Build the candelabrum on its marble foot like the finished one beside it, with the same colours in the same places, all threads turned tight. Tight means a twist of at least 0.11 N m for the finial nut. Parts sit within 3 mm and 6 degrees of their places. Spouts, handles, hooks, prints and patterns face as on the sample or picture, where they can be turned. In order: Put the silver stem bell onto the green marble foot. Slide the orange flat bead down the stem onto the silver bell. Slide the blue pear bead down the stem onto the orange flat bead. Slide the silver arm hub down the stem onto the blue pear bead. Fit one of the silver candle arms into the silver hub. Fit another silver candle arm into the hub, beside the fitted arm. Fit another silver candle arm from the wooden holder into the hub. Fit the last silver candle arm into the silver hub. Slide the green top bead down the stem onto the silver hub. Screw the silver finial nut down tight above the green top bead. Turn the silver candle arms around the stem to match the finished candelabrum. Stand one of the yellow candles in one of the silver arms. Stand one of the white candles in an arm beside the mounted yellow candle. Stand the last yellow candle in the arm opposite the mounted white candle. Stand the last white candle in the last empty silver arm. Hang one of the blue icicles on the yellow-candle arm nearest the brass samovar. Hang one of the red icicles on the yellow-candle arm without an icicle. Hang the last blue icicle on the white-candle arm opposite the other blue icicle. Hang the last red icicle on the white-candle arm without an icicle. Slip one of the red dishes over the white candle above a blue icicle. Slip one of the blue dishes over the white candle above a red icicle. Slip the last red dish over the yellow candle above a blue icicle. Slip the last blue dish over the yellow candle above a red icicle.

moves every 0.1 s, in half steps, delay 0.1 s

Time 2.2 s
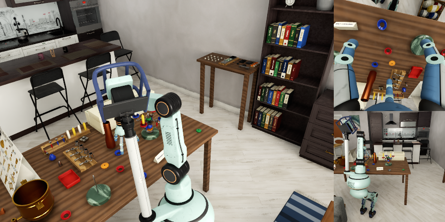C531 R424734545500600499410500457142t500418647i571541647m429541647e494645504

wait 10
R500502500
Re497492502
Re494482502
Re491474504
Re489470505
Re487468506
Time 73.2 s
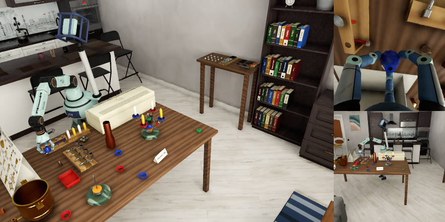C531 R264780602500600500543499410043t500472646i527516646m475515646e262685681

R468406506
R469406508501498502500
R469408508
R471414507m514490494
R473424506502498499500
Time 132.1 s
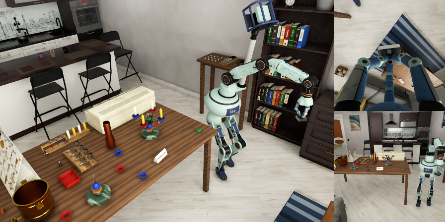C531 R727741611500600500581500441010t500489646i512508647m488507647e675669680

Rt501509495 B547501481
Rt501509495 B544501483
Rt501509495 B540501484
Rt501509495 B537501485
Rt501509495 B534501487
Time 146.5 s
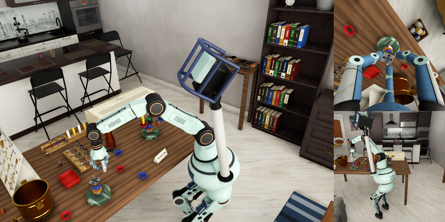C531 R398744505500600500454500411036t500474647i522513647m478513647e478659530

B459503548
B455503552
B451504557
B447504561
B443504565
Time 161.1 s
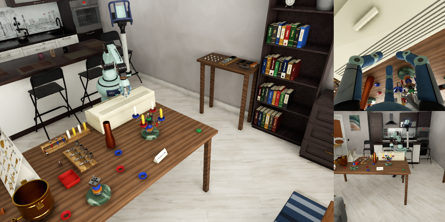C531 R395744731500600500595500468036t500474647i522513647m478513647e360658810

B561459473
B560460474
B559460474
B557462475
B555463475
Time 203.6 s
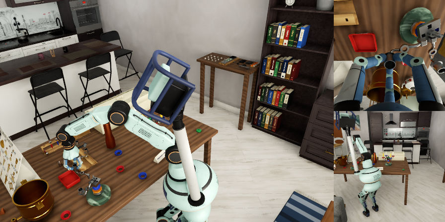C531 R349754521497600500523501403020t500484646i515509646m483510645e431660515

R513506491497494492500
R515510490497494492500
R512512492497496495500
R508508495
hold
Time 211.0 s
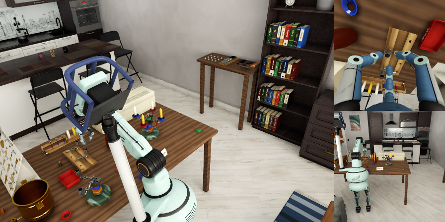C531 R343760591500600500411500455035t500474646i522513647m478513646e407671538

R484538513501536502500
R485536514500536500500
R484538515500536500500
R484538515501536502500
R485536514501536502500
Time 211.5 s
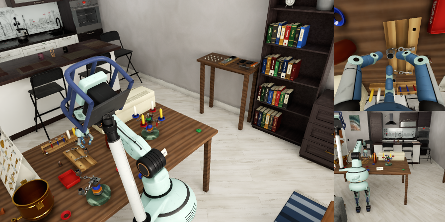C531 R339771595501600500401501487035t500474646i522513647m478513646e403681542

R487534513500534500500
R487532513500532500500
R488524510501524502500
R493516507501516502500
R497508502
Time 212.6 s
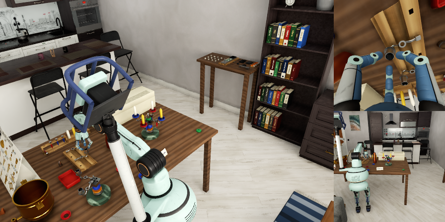C531 R335779599500600500401500517035t500474646i522513647m478513646e399693545

R499530503
R501534502
R500528500
R500520500
R500510500
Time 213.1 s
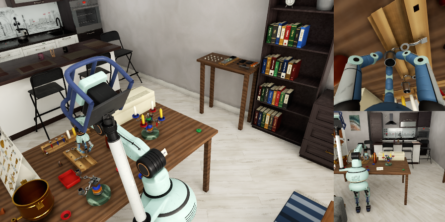C531 R335787599500600500401500517035t500474646i522513647m478513646e398697546

hold
hold
Rt500504500i496498500m504498500
hold
Rt500504500i496498500m504498500
Rt500504500i496498500m504498500
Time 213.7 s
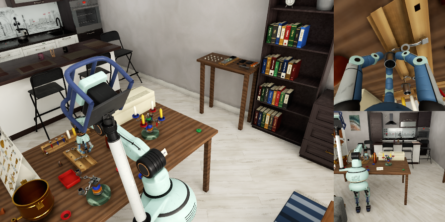C531 R335788599500600500401500517030t500477646i520511647m480511647e398698546

Rt500504500i496498500m504498500
Rt500504500i499500500m502499500
Rt500504501m500501500
Rt500507497i489494495m511494495
Rt500514493i478487488m521488488
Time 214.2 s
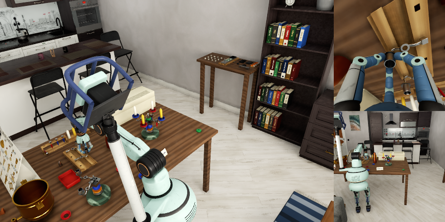C531 R335788599500600500401500517024t500482647i518511647m482510647e398698546

Rt500513492i478487487m521487487
hold
Ri479489488m520489489
Ri479490488m520490489
hold
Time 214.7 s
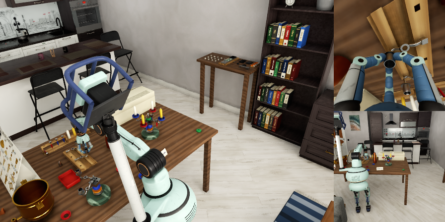C531 R335788599500600500401500517021t500482646i517509646m484509646e398698546

hold
R500486500
R500474500
R500464500t500514493i478489487m521489488
R503460498500498500500t500513494i479490488m520490489
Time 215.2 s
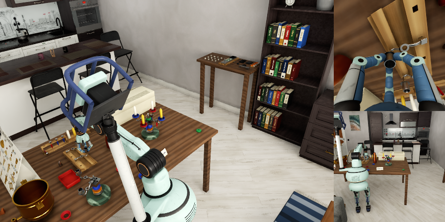C531 R335785599500600500401500517020t500483646i517509646m484509646e398696546

R515448483500494500500t500514493i478489487m521489488
R531438463500492500500t500516492i476487485m524488486
R550442441500490500500t500518490i473485482m526486483
R562452429499488498500t500519489i472485481m527486482
R566456422501486497500
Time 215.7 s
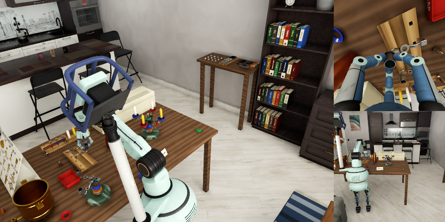C531 R342772592500600501401500511020t500483645i516509646m484509646e404677540

R566458422501486497500
R569456422499488498500
R567456423499488498500
R566458422499488498500
R565458423499488498500
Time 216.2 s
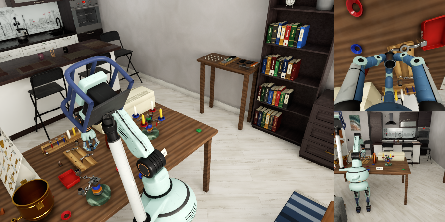C531 R361760571500600502400500499020t500483645i516510646m484509646e418651525

R566458425499488498500
R567458423499486498500
R567456423501486497500
R566460425501488497500t500518490i473483481m528487481
R559488429499488498500
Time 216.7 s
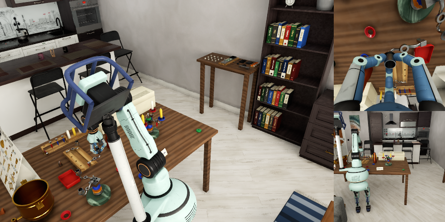C531 R379749550500600503401501487020t500483645i516510646m484509646e437636509

R549516440499490498500
R529532464499492498500
R510534486500494500500
R502522499
hold
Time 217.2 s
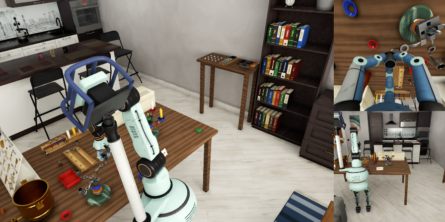C531 R390752538500600504402501478020t500483645i516509646m484509646e445632502

hold
hold
R496502491495496503500
R491506482492492505500
R493510481493492504500
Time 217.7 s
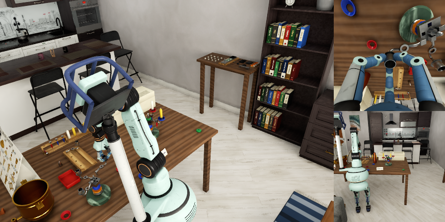C531 R390754537499600502403500477020t500483645i516509646m484509646e445632502

R495512484495494503500
R496506491497496502500
hold
R500500500i472485480m527486482
hold
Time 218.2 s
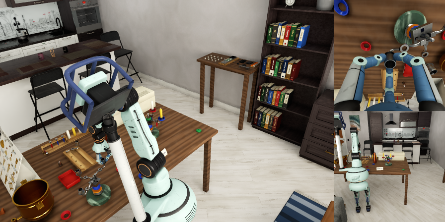C531 R389755534497600498404496472020t500483645i516509646m484509646e444632503

hold
R503502501
R503504501498500501500
R500506500
R500508500
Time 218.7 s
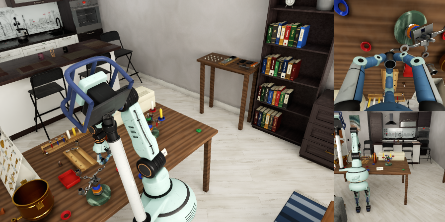C531 R389756534496600498404496472020t500483645i516510646m484509646e444633503

R500512500
R500516500
R500516500
R500516500
R502510499
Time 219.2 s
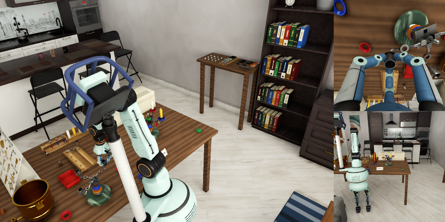C531 R389760534496600498404496472020t500483645i516510646m484509646e441633505

R500504500
R500500500
hold
hold
hold
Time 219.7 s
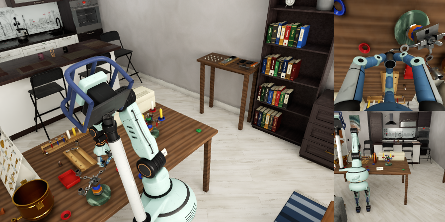C531 R389761534496600498404496472020t500483645i516510646m484509646e440634505

hold
Rt500518491m528487482
hold
hold
hold
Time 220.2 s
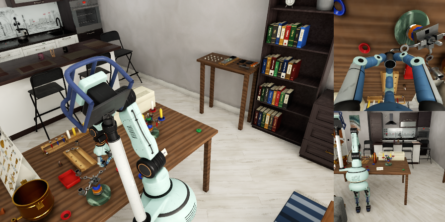C531 R389761534496600498404496472020t500483645i516509646m484509646e440634505

hold
hold
hold
hold
hold
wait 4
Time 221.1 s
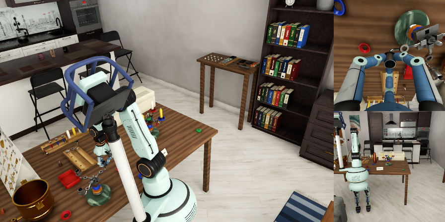C531 R389761534496600498404496472020t500483645i516509646m484509646e440634505

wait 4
Rt500512494i480490489m519492490
Rt500503499i495497498m505498498
Rt500498500i501501500m499501500
Rt500497500i503501500m498501500
hold
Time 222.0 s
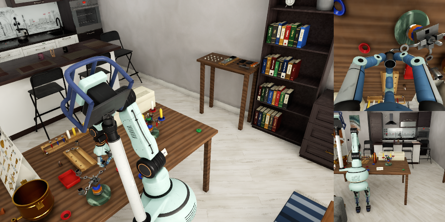C531 R389761534496600498404496472023t500482646i517510647m483510646e440634505

hold
hold
hold
hold
R500482500
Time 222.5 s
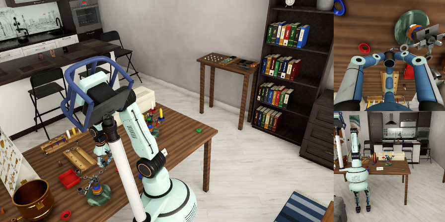C531 R389761534496600498404496472027t500479646i519511647m481511646e441634505

R500460500502500499500t500497500i503502500m497502500
R500440500502500496500t500495501
R500430500502500496500m497502500
R499440498502502496500m498501500
R500460500502500496500
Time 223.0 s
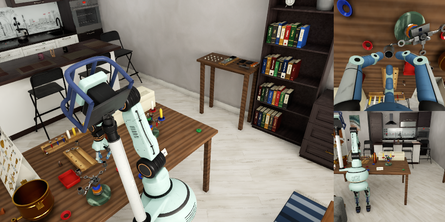C531 R389748534498600499404498473034t500475646i522513647m479513646e449631500

R500482500
R498494501
hold
hold
hold
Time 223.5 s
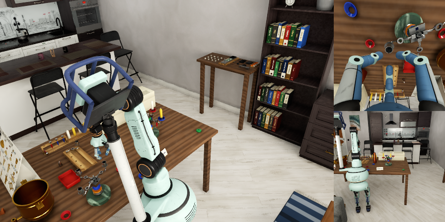C531 R389744534500600500404500472035t500475647i522513647m478513646e450630499

B496499504
B490498512
B483496520
B477494528
B470493536
B464491544
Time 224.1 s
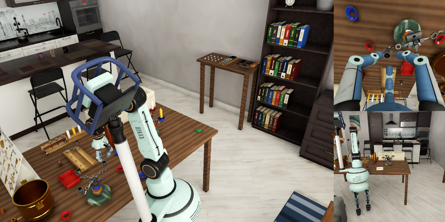C531 R393744527500600500406500467035t500475647i522513647m478513646e456630496

B458490551
B453488556
B448486562
B444485568
B441484572
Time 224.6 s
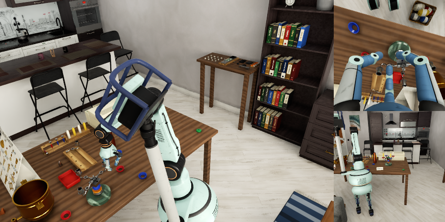C531 R411744507500600500414500449035t500475647i522513647m478513646e479630489

B437482576
B435481579
B433481581
B431481583
B431481583
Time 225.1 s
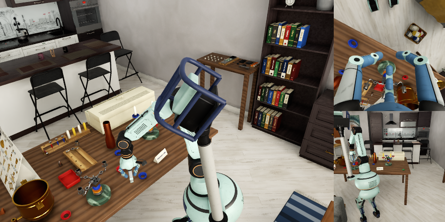C531 R443744484500600500432500427035t500475647i522513647m478513646e513630486

B432480583
B433480582
B435482579
B438483576
B441484572
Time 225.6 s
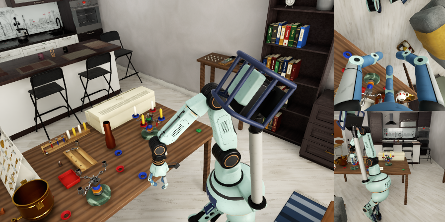C531 R484744471500600500458500409035t500475647i522513647m478513646e550630495

B444485567
B447486563
B452487558
B458489552
B464491544
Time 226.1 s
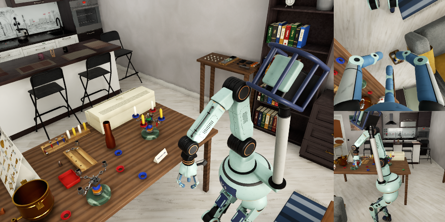C531 R519744471500600500482500402035t500475647i522513647m478513646e577630510

B469493537
B475494529
B482496522
B489498514
hold
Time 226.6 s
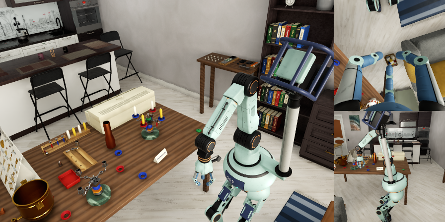C531 R537744474500600500495500400035t500475647i522513647m478513646e589630520

hold
hold
hold
hold
hold
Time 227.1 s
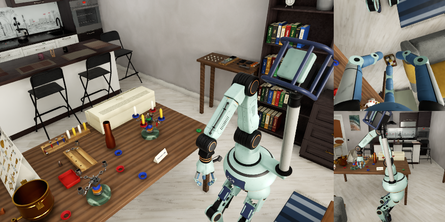C531 R537744474500600500496500400035t500475647i522513647m478513646e590630520

hold
hold
B498500502
B493499505
B488499509
B483499513
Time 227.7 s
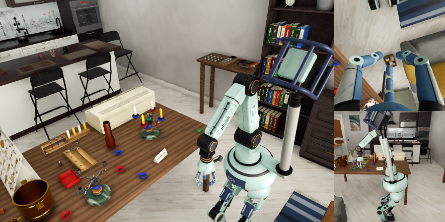C531 R539744474500600500497500400035t500475647i522513647m478513646e591630521

B478498517
B473497520
B468497523
B464496527
B460496530
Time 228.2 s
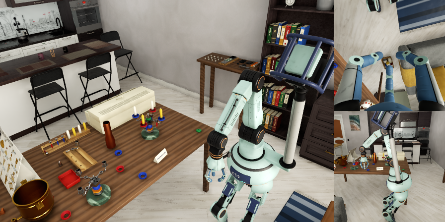C531 R553744480500600500504500400035t500475647i522513647m478513646e600630530

B455495534
B452494536
B448494539
B444494542
B442493544
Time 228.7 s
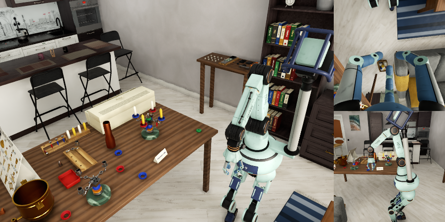C531 R578744493500600500517500402035t500475647i522513647m478513646e617630548

B439492546
B436492549
B433491551
B431491552
B429491554
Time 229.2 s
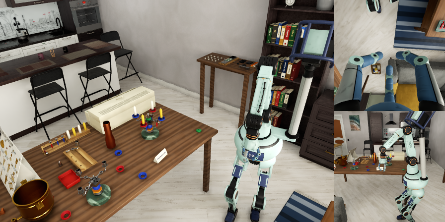C531 R608744516500600500535500406035t500475647i522513647m478513646e636630576

B429491554
B427490555
B426490555
B426490556
B426490557
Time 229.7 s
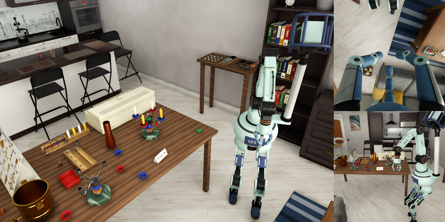C531 R636744548500600500554500416035t500475647i522513647m478513646e651630613

B426491556
B427491555
B427490555
B428490554
B431491552
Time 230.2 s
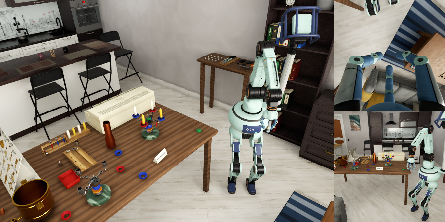C531 R658744587500600500570500429035t500475647i522513647m478513646e658630653

B433492551
B434492550
B436492548
B439492546
B443493543
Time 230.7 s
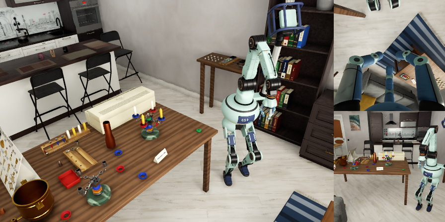C531 R669744624500600500582500443035t500475647i522513647m478513646e658630689

B446494542
B449494539
B453495535
B457495532
B461496530
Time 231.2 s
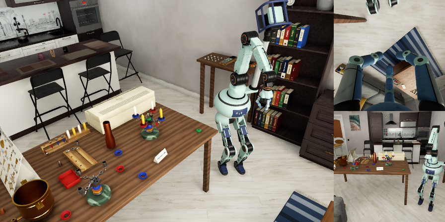C531 R673744654500600500590500456035t500475647i522513647m478513646e652630718

B465497526
B470497522
B475497519
B479498516
B484499512
